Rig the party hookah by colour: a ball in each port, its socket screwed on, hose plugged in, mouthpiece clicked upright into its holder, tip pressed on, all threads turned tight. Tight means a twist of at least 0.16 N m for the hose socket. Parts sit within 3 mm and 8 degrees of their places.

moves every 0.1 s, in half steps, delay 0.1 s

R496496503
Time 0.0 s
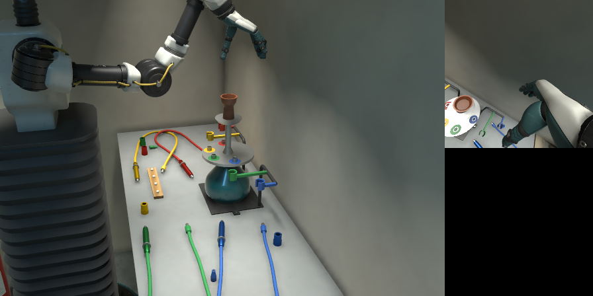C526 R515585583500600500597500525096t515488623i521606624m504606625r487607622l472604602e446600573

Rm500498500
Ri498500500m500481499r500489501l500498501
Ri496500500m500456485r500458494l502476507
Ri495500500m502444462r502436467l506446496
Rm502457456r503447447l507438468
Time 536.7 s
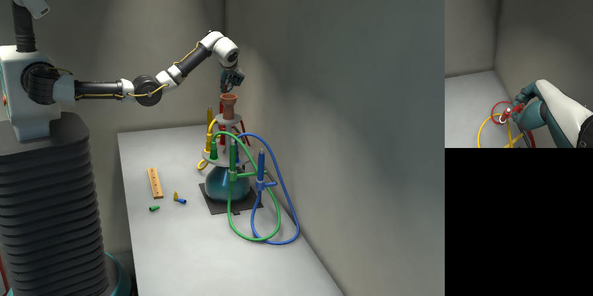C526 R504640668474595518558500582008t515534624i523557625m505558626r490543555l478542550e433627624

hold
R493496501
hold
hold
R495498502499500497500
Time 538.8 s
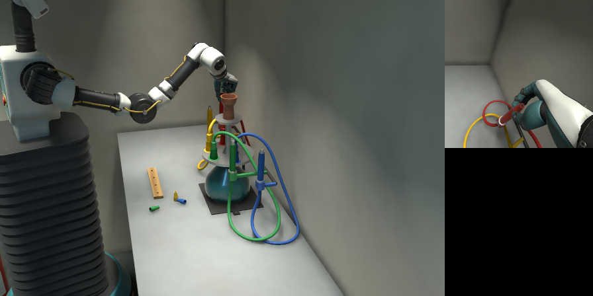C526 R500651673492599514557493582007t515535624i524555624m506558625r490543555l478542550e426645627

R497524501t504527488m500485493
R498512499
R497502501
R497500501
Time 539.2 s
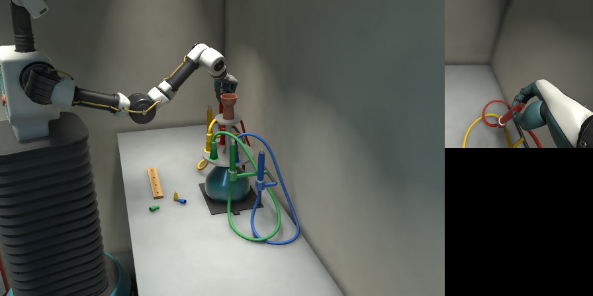C526 R501651673493599514557493582007t516535624i524556625m507559625r490543555l478542550e426645627

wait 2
R496500500t501520493i497491497m498488495
Rt500507498i499497499m499496498
R496500500t500499500i500501500m500501500
R496496500t500497500i501503500m501503500
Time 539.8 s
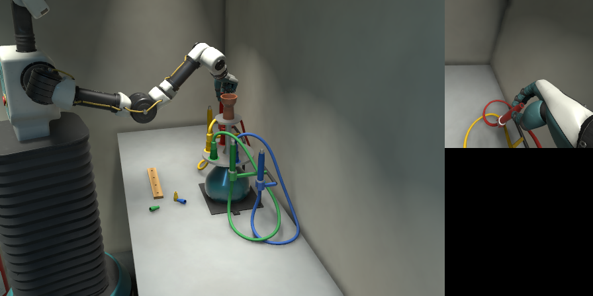C526 R501651673492599513557494582009t516534624i524557625m507559626r490543555l478542550e427645627

R496474500t500495500i500505500m501505500
R496452498501498498500t500488500i501513500m500512500r500498503l500499503
R495440493504488493500t500491500i499513500m499512499r500498506
R495450484506476489500i499508500m499507499r500499504l501498506
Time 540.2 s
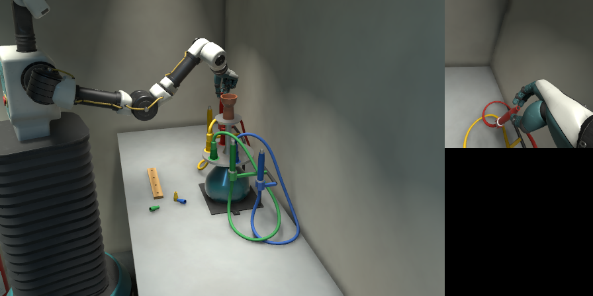C526 R501645672492599514556493583025t516526624i525565625m508568626r490542557l478541552e428642627

R493468474511464483500m499501500r500499507l501499503
R491484469515458481500m499498500l500500502
R486498461517456480500l500500502
R484502456521454481500m500499500r500500502
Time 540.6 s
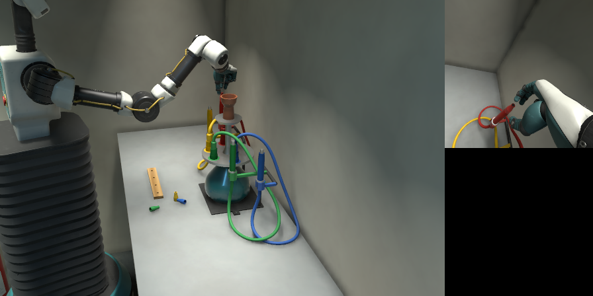C526 R500640667500598521531480593033t515523624i524571625m506571625r490540564l478540556e430641620

R481506450523454482500
R478504446524456483500l500500502
R473498443526458484500
R467492442529460483500
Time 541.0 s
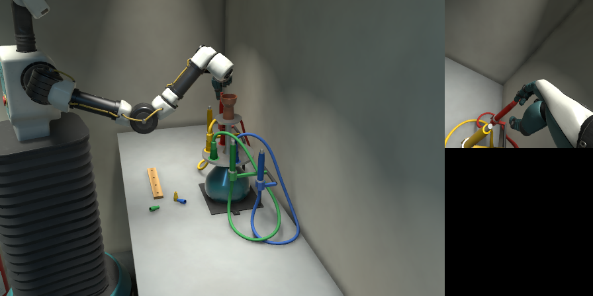C526 R497641657504593537496463593033t515523624i524571625m506571625r490540566l478540558e432645604

R460486439531462480500
R455484434531464480500l501499501
R446490425525466486500
R441506418517470493500
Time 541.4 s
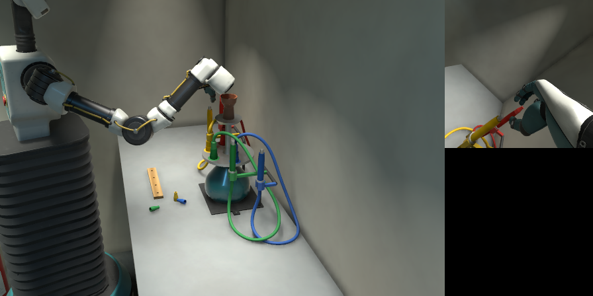C526 R489638644504582556466448578033t515523624i524571625m506571625r490540566l479539559e430648585

R441528418503480504500
R446548425489488512500
R452568437481494515500
R457578448476496512500
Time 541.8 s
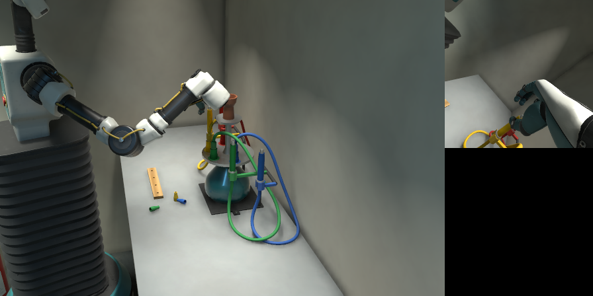C526 R477646627494583556458447574033t515523624i524571625m506571625r490540566l479539560e424649567

R459584454475496510500
R459582454474494507500
R457584453475494505500
R458584456476494503500
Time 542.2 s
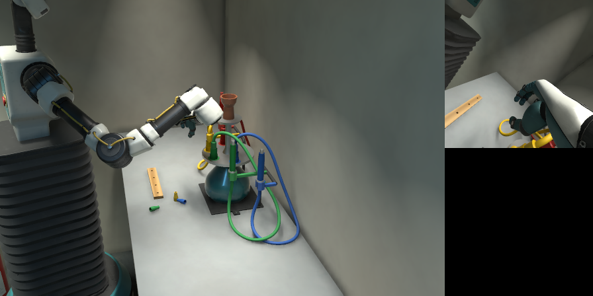C526 R468665616487591540458458581033t515523624i524571625m506571625r490540566l479539560e417653557

R460586459475492501500
R461590462474492498500
R461588462475490496500
R458586460478488495500
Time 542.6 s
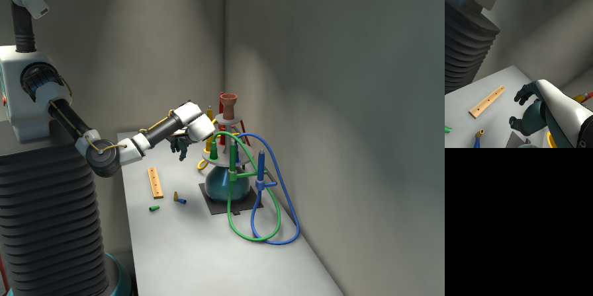C526 R460684607485596523454473585033t515523624i524571625m506571625r490540566l479539560e410656550

R452582457478486495500
R450580454478486495500
R447576450478484495500
R445572449477482497500
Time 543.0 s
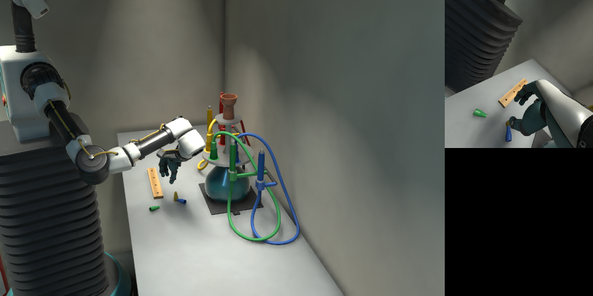C526 R451703597487599505445488583033t515523624i524571625m506571625r490540566l479539560e402659545

R448560453480482499500
R457546462485484499500
R475524478
R489506494
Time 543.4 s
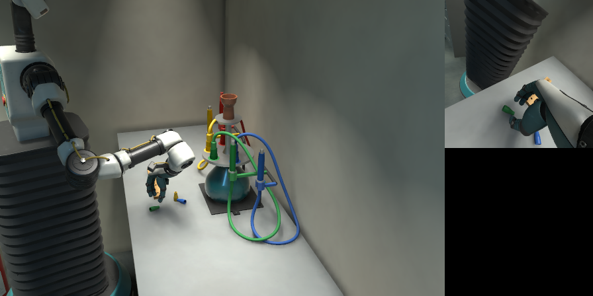C526 R441715587489599491435499576033t515523624i524571625m506571625r490540566l479539560e395660540

hold
R499496502
R499500502
R492520507500498500500
R484540510498496499500
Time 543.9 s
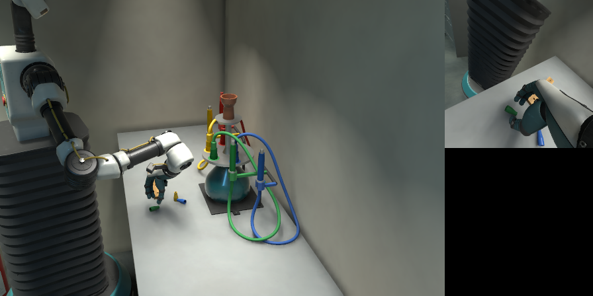C526 R441716586489599491435500576033t515523624i524571625m506571625r490540566l479539560e394660540

R485548508
R490542502500498500500
R494524499
R497508501
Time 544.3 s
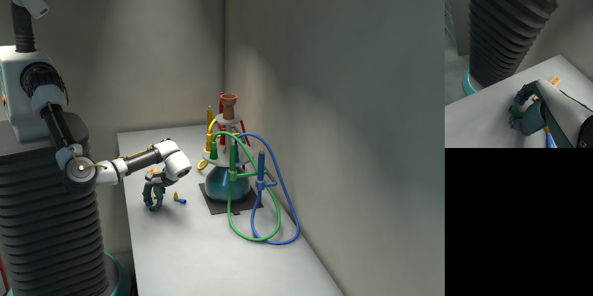C526 R438725587489599490434500575033t515523624i524571625m506571625r490540566l479539560e391668544

hold
hold
Rt500504500i500496500m500496500
hold
Ri500496500
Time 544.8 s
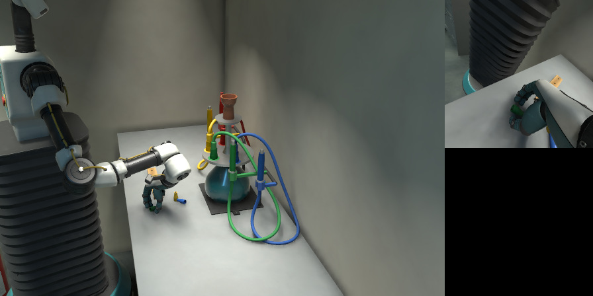C526 R438726587489599491433499575032t515523624i524570625m507570625r490540566l479539560e391669545

Rt499503500i500495500m500496500
Rt499503500m500496500
Ri500495500
Rt500503500i500495500m500496500
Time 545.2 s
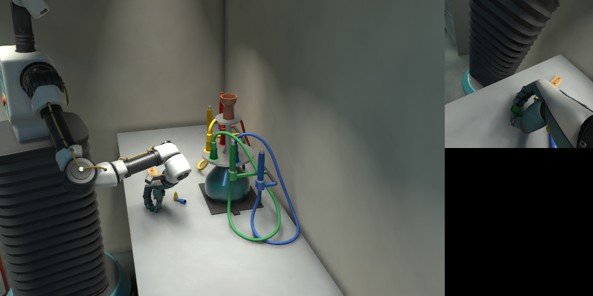C526 R438726587489599491434500575022t515528624i524564625m507565625r490540566l479539560e391669545

Rt500503500i500495500m500496500
Rt500503501i500495500m500496501
Rt500499501i500499500m500496501
Rm500496501
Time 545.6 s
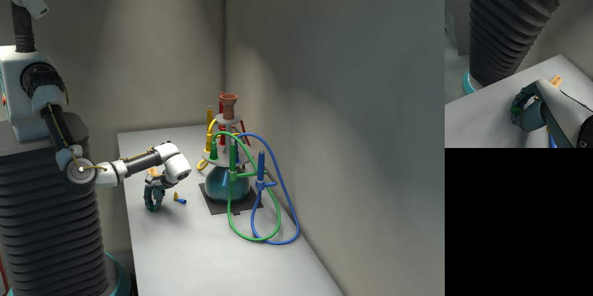C526 R438726587489599491434500575015t515530624i524559626m507560625r490540566l479539560e391669545

Rm500495500
Rt501511498i499495499m499498499l500500499
Rt502519494i498492497m499495497r500500497l500500498
R498498499t502525492i498489497m499493496l501500497
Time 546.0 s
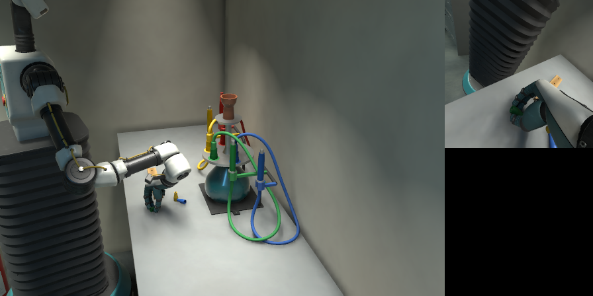C526 R438726587489599491433500575014t515529625i524558625m507557626r490540566l479539560e391669545

R497488501t502522492i498489496m499492496
R499474502i498488496m499491496r500500497l501500497
R499456502t502517494i498489496m500492496
R499440502t502514496i498491497m500493497r500500497l500500497
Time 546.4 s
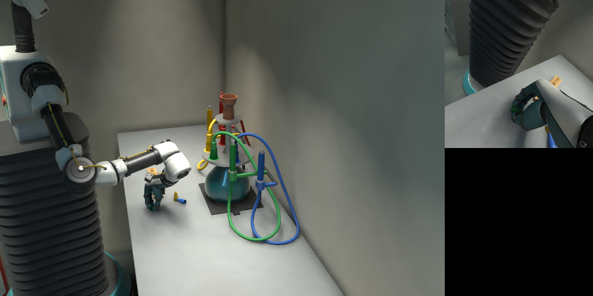C526 R438724587489599491434500575011t514532624i524558626m506559625r491540562l480539557e391667543

R500428500r500500497
R500422500l500500498
R499426502t502516495r499501498l500501498
R496440503r499501498
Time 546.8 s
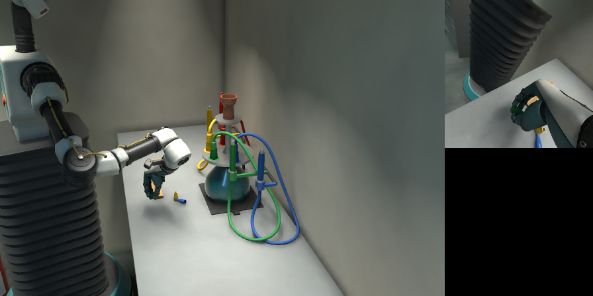C526 R439710587489599490434500575012t514531624i523558626m506558625r491540559l479539554e395654536

R496464503t502515496
Rr500501499l500501499
hold
hold
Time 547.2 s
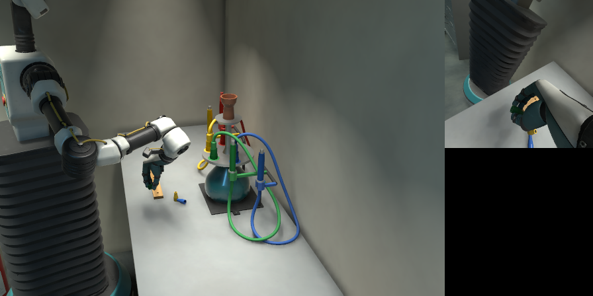C526 R438702587489599491434500575012t514531625i523558626m506558625r490540557l479540552e397645532

Rr500501499l500501499
hold
R502498501
Rt501515495m500494497r499502499
hold
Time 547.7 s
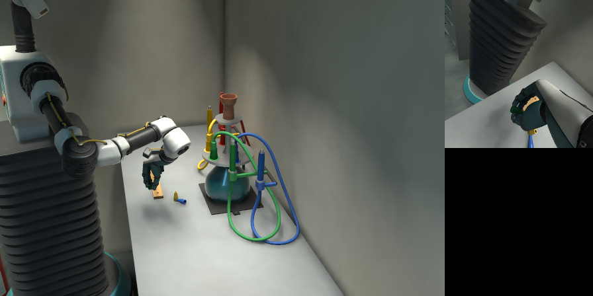C526 R438702587489599491434500575012t514531625i523558626m506558625r490542556l478542551e397646533

hold
R499496502 B500498495
B499492482
B497483464
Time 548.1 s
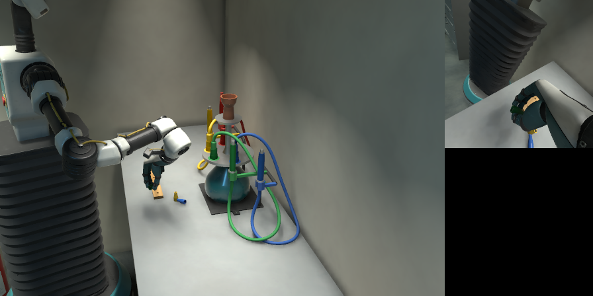C526 R439702587489599491434500575012t514532624i523558626m506559625r490543555l478542551e397646532

B495476449
B494473441
B494472440
B495475446
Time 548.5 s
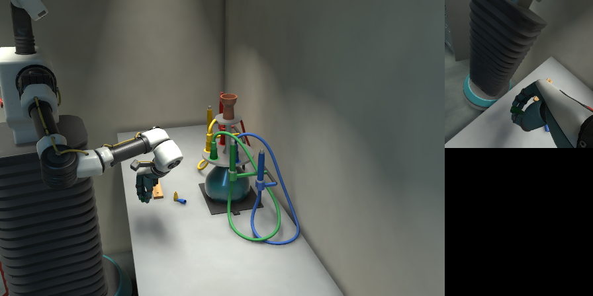C526 R434703563488599492445500583012t514532624i523558626m507559625r490543555l478542551e385646515

B496482459
B498491478
hold
Rt503514496
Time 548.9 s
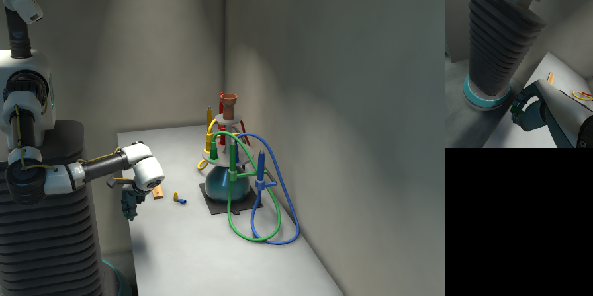C526 R426703542487599494455499589012t514532624i523558626m507559625r490543555l478542551e373646501

hold
hold
hold
hold
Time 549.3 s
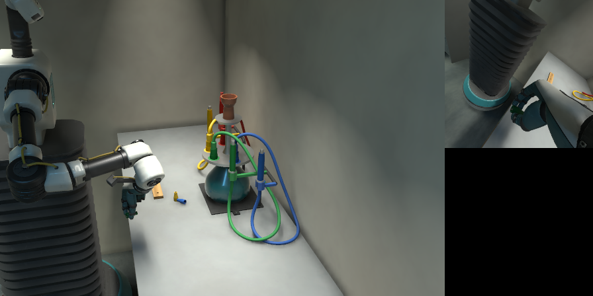C526 R427702544487599494455500589012t514532624i523558626m506559625r490543555l478542551e373646502

hold
hold
R525492517511500488500
R554486530523498473500
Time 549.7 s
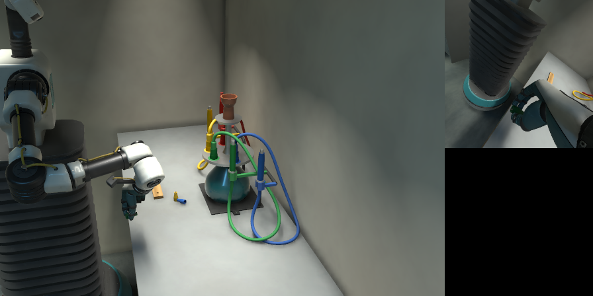C526 R427702543487599494455500589012t514532624i523558626m506559625r490543555l478542551e373646501

R575478539530498464500
R584474543532498460500
R585468544531498457500t502515495i499490496m499493497
R586462542529500457500t502517495i498489496m499492497
